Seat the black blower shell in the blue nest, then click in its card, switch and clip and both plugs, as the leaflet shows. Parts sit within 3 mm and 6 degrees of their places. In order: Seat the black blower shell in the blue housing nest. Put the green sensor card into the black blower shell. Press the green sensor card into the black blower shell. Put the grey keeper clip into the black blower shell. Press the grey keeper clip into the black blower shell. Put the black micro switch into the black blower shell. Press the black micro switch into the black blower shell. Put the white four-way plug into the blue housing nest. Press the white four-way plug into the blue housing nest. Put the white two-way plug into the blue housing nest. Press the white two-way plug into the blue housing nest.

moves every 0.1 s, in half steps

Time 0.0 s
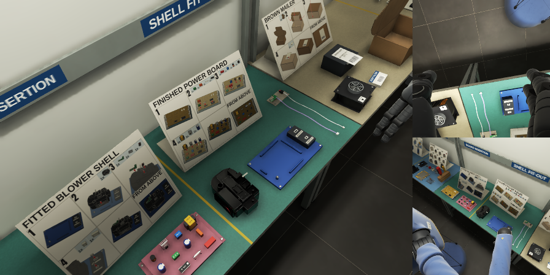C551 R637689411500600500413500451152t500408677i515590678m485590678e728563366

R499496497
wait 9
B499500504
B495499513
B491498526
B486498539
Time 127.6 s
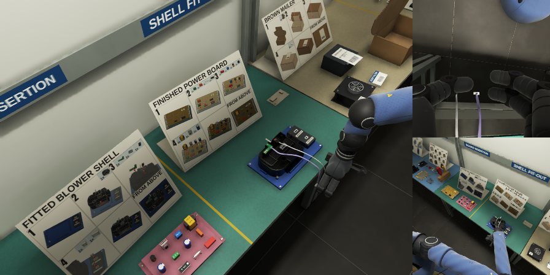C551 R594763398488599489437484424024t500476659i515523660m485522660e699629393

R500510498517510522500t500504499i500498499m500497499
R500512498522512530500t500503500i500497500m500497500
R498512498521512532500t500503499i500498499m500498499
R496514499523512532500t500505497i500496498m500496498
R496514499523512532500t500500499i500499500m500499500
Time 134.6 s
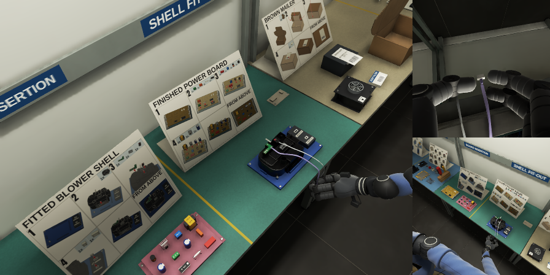C551 R585770406435562545429473435014t500482659i515518660m485517660e709632386

Rt500505500i500495500m500495500
Rt500504500i500495500m500495500
R500496498t500503500i500495500m500495500
Rt500503500i500495500m500495500
Rt500499499i500499499m500494499
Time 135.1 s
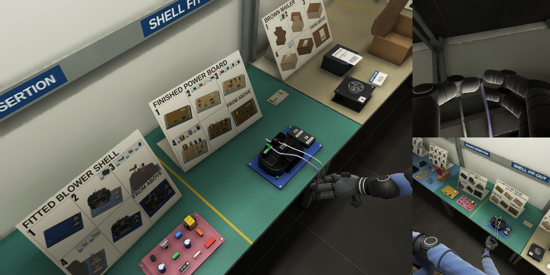C551 R585770406435562545429473435003t500486660i515513662m485510660e710631386

Rm500494500
Rm500495500
Rt500501499m500498500
Rt500503499i500498499m500500499
Ri500497499
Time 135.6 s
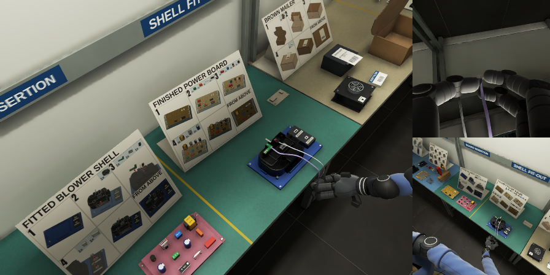C551 R585770406435562545429473435002t500485659i515513660m485505660e710631386

Rt500501499i500500499m500505499
Rt500496500i500504500m500510501
Rt500494501i500506500m500513501
Rt500495500
hold
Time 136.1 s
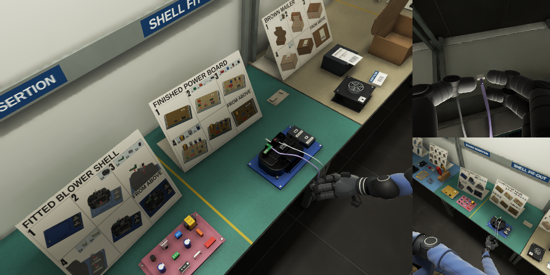C551 R585770406435562545429473435015t500480659i515518660m485517660e710631386

hold
hold
hold
R500498498499500504500
R500496498499498506500
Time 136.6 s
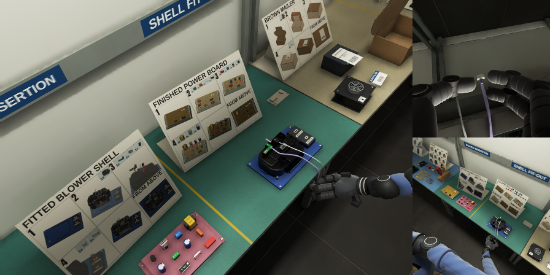C551 R585770406434561544429471435017t500480658i515519660m485519660e710631386

R503498497499496506500
R502498498499498504500
R500496498499498504500
hold
R500498498500500500500
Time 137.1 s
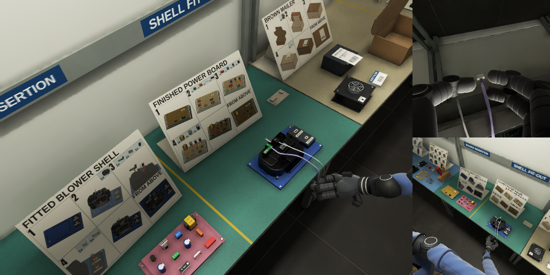C551 R585769406432560542432468434017t500480658i515519660m485519660e710631386

hold
hold
hold
R500496500499502504500
R500494500498506508500
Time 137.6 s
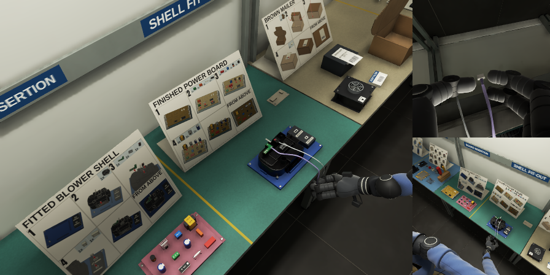C551 R585770406432559543431468435017t500480658i515519660m485519660e710631386

hold
hold
hold
hold
Rt500506501i500495500m500495500
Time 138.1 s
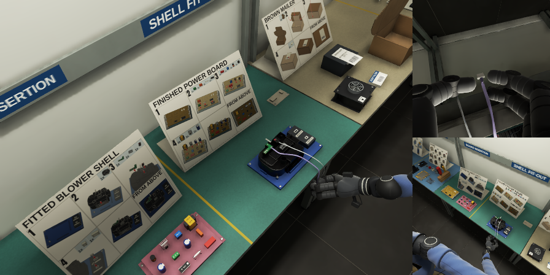C551 R585769406431558544431466437017t500480658i515519660m485519660e709632386

Rt500506501
Rt500506500i500495500m500495500
Rt500504500i500494500m500494500
Rt500504500i500495500m500495500
Ri500494500m500494500
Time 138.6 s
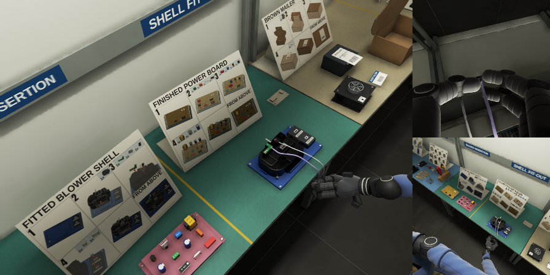C551 R585769406431558544431466437001t500488659i515511661m485511661e709632386

Rt500504499i500498499m500494499
Rt500505499i500500499m500494499
Rt500505499i500500499m500495500
Rt500505499m500496500
Rt500500499m500499500
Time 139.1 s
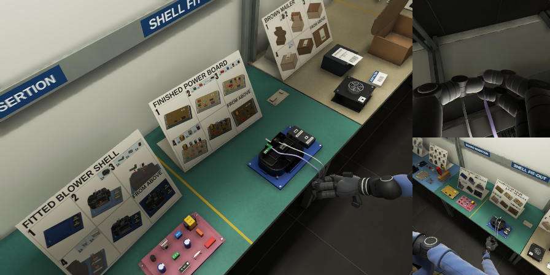C551 R585769406431558544431466437000t500492659i515512661m485504661e709632386

Rt500502498i500495498m500498499
Rt500504497i500494497m500497498
hold
hold
hold
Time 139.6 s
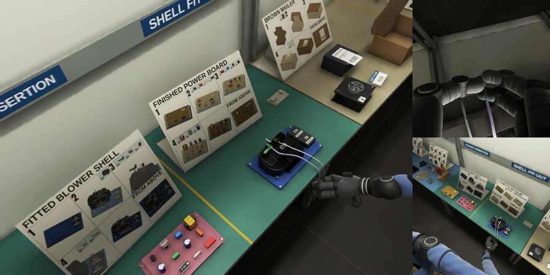C551 R585769406431558544431466437000t500493658i515510661m485503660e709632386

hold
hold
hold
hold
hold
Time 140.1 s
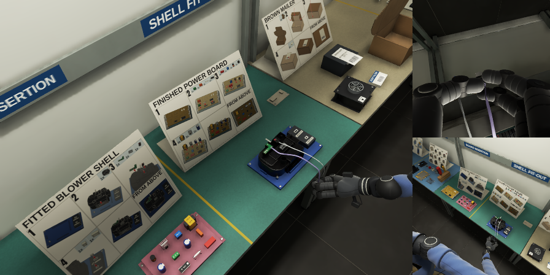C551 R585769406431558544431466437000t500493658i515510661m485503660e709632386

hold
hold
hold
hold
hold
Rt500502499m500499499
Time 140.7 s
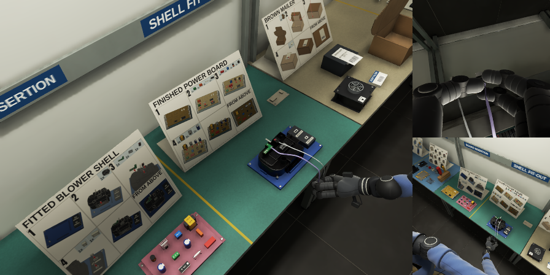C551 R585769406431558544431466437000t500493658i515510661m485503660e709632386

Rt500497500i500500499m500504500
Rt500490501i500506499m500511500
Rt500487501i500509500m500511500
Ri500508500m500512500
hold
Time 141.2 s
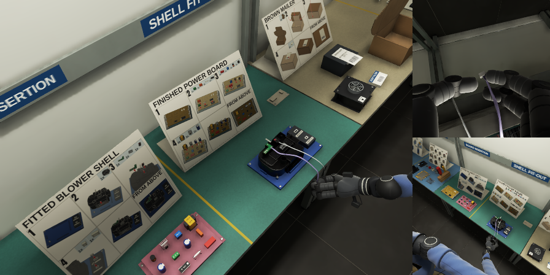C551 R585769406431558544431466437009t500483659i515516660m485513660e709632386

hold
hold
hold
hold
hold
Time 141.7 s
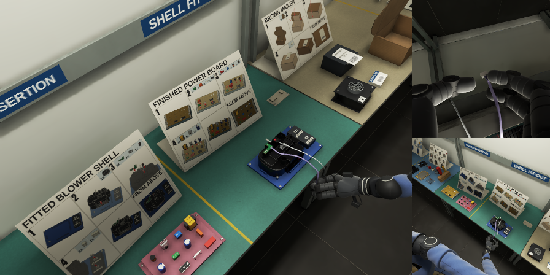C551 R585769406431558544431466437017t500480659i515519660m485519660e709632386

R500498498500498502500
R500500498498498502500
R500500500497498503500
hold
R500498498500498502500
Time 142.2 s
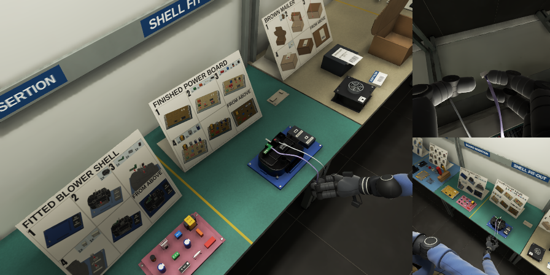C551 R585770406429557542432463436017t500480659i515519660m485519660e709632386

hold
hold
hold
hold
R495498497505500489500e505504497
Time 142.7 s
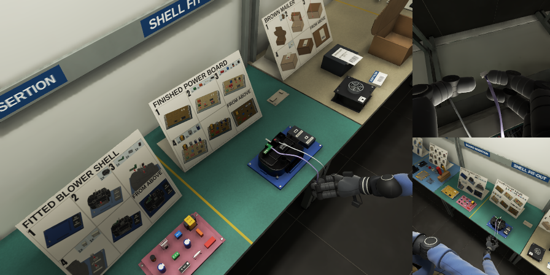C551 R585770406429557541433463436017t500480659i515519660m485519660e709632386

R489498493507502477500
R488498491510502474500
R490498491510502476500
R493498494506502483500
hold
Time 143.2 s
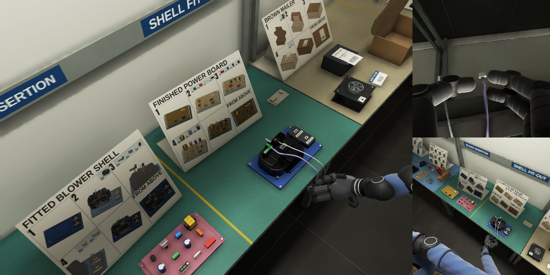C551 R583770405441566547426481435017t500480659i515519660m485519660e709633387

hold
hold
hold
R498498498500502508500
R499500496498506518500
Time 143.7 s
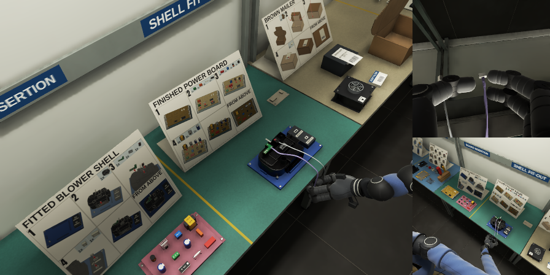C551 R583770405442566547426481435017t500480659i515519660m485519660e708633388

R499500496499508522500
R500498498499508520500
hold
R501498496501502504500
R501498496
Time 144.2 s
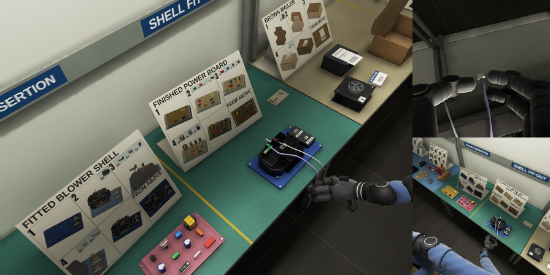C551 R582770405435558549426470439017t500480659i515519660m485519660e705636390

hold
hold
hold
hold
R503496497
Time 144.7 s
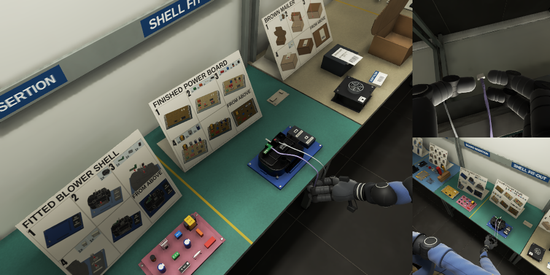C551 R583770405435558550426470439017t500480659i515519660m485519660e705637390

hold
hold
hold
Rt500506499i500495500m500496500
hold
Rt500506500i500495500m500496500
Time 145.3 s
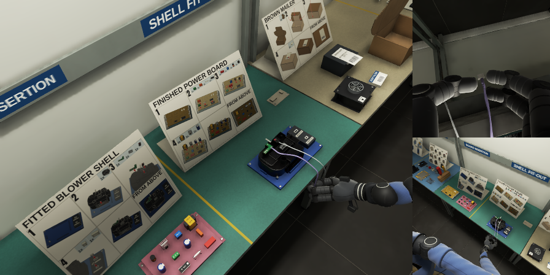C551 R583770405435558550426470439012t500482659i515517660m485517660e705636390

Ri500495500m500495500
Rt500503500i500495500
Rt500498500i500500499m500495501
Rm500495500
Ri500501499m500495500
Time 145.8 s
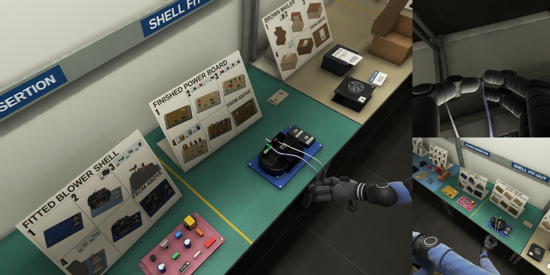C551 R583770405435558550426470439005t500484659i515513660m485510660e705636390

Rm500495500
Rm500495500
Rt500501500m500498500
Rt500503499i500498500m500499499
Rt500504500i500497500m500498500
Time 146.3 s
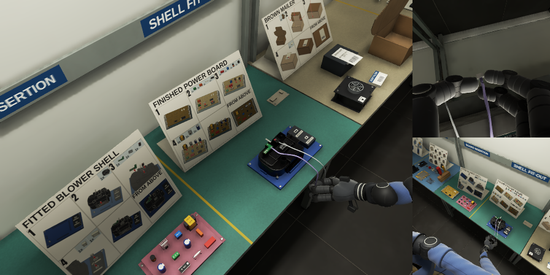C551 R583770405435558550426470439002t500485659i515514660m485505660e705636390

Rt500506500i500495500
Ri500495500
Rt500505500i500495500
Rt500505500i500501500
Rt500505499
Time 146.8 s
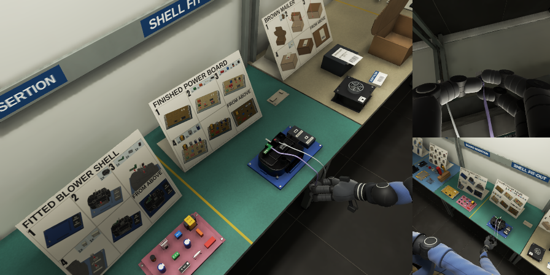C551 R583770405435558550426470439000t500491660i515510661m485504661e705636390

Rt500499499i500499499m500505500
Rt500487500i500507499m500511499
Rt500483499i500511499m500511499
Ri500510499m500512500
Rt500496499i500505500
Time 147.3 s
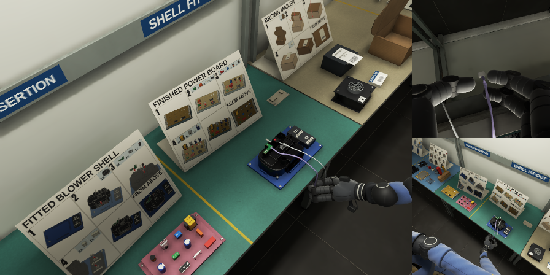C551 R583770405435558550426470439018t500477659i515520660m485515660e705636390

Rt500501500i500501500
Ri500499500
hold
hold
hold
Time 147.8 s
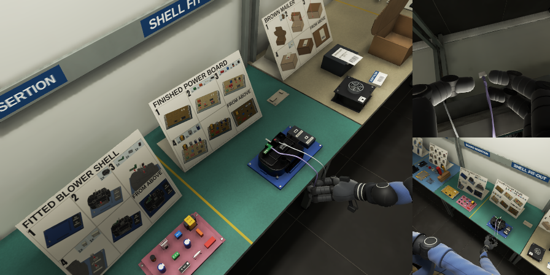C551 R583770405435558550426470439020t500478659i515520660m485520660e705636390

hold
R498498498
R498500498
hold
hold
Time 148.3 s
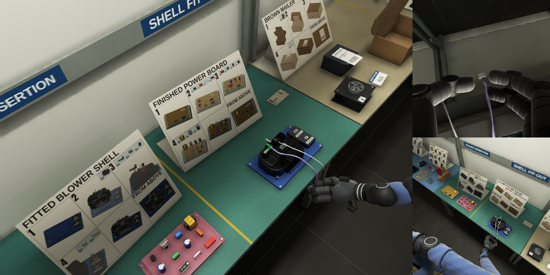C551 R583771405435558550426470439020t500478659i515520660m485520660e705637390

hold
hold
hold
R497498497500504492500
R495500495499506485500
R495498495501504488500
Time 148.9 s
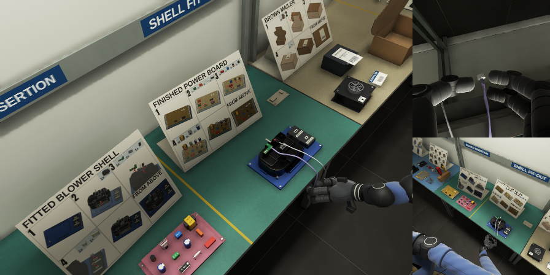C551 R582771404440562551423474441020t500478659i515520660m485520660e705637390

hold
hold
hold
Rt500503500i500498501m500497500
Rt500505500i500496501m500495500
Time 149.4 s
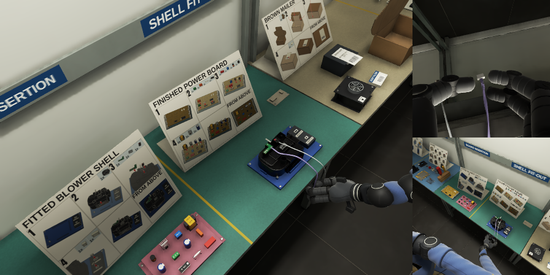C551 R582771404441562551423475442017t500480659i515519660m485519660e705637390

R500498498t500505500i500495500m500495500
Rt500504500i500495500m500495500
Rt500503500i500495500m500495500
Rt500503500i500495500m500495500
Rt500504500i500495500m500495500
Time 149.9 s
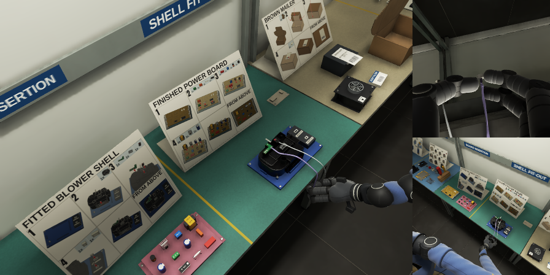C551 R582771404441562551423475442004t500485659i515512661m485511660e705637390

Rt500501500i500499500m500495500
Rt500501498i500498498m500499499
Rt500504497i500495497m500497498
Rt500505497
hold
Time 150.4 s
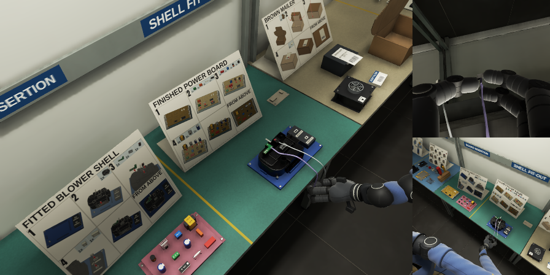C551 R582771404441562551423475442002t500485659i515512660m485507659e705637390

hold
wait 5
Rt500504498m500501500
Rt500500499i500500499m500505501
Rt500495500i500505500m500510501
Rt500493501i500507500m500512501
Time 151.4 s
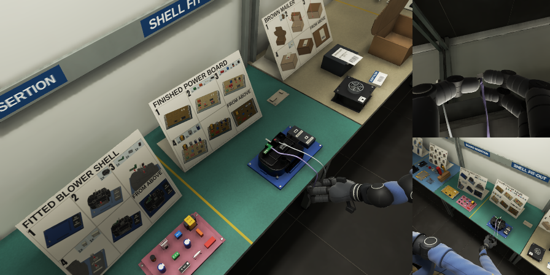C551 R582771404441562551423475442003t500486659i515512660m485509659e705637390

Rt500494500i500507500
hold
hold
hold
hold
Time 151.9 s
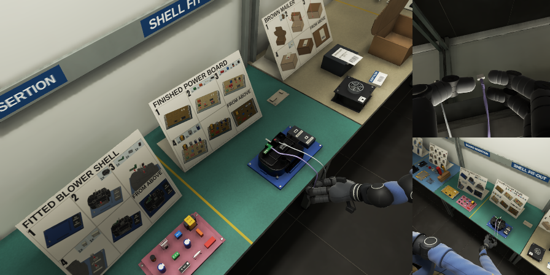C551 R582771404441562551423475442018t500479659i515520660m485520660e705637390

hold
R501498496500502498500
R501498496501504494500
R501496496504506491500
R498496498505506487500
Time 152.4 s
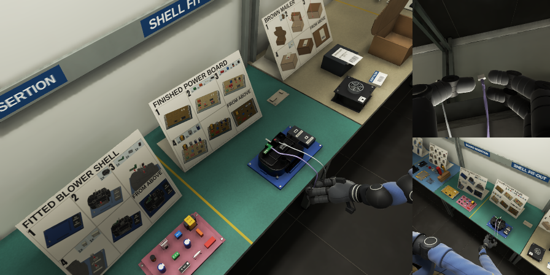C551 R582771404445564554420479443018t500479659i515520660m485520660e704637391

R498496498505506489500
hold
hold
hold
hold
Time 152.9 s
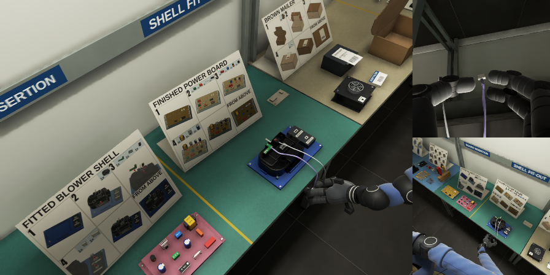C551 R582771404449565556418484445018t500479659i515520660m485520660e703638392

hold
Rt500507500i500495500m500495500
hold
Ri500495500m500495500
Rt500504500i500495500m500495500
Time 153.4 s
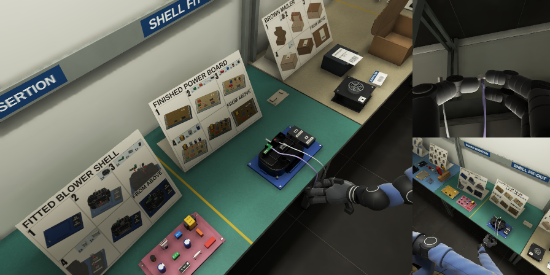C551 R582771404449565556418484445007t500486659i515515660m485515660e703638392

Ri500495500m500495500
Rt500499500i500499500m500495500
Rt500498499i500500499m500495500
Rt500501499i500498499m500500499
Rt500503499i500497499m500500499
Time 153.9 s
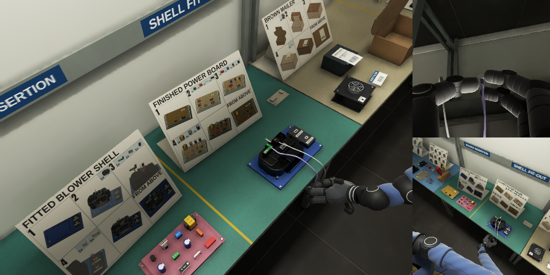C551 R582771404449565556418484445004t500485659i515513660m485509660e703638392

Rt500505498i500496499m500499499
Ri500496498m500499499
hold
Ri500495498m500499500
hold
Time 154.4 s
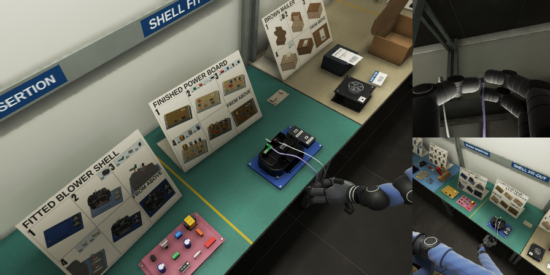C551 R582771404449565556418484445003t500486659i515514661m485508659e703638392

hold
R508494492
R516490485
R525482481498500500500
R530472478494498499500
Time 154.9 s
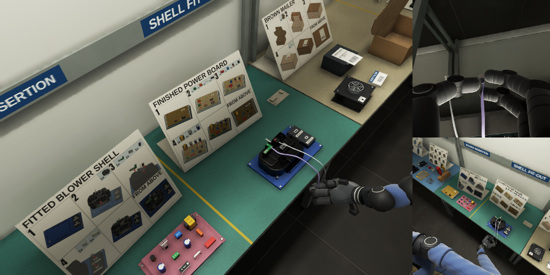C551 R586769402450566555418484445002t500486659i515514661m485508659e705636390

R533454483487498495500e554426451
R531438489479496491500e555400439
R527424498478496491500
R521418505478494491500
R517416516478496491500
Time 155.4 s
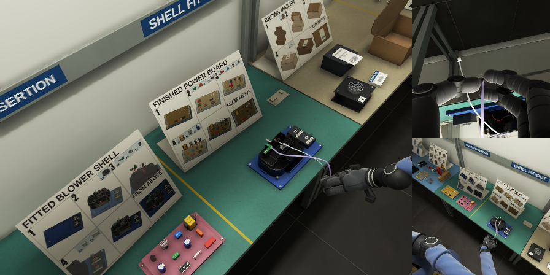C551 R593752400452577542419480445002t500487658i515514661m485508659e718614376

R511416523478496491500
R503422533479496491500
R494430546481496492500
R485444558485498493500
R478458569487498495500e483506519
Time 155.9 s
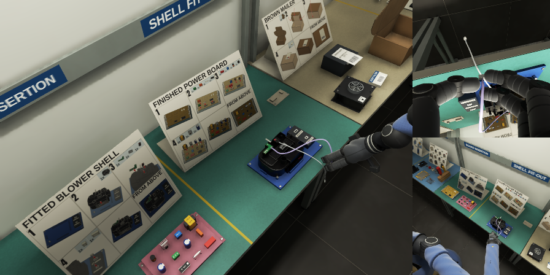C551 R592735411457586528419477446002t500487658i515514661m485508659e719600369

R472466576489498495500e479520530
R470470575491498496500
R467474572493500496500
R464480570495500497500
R458486568
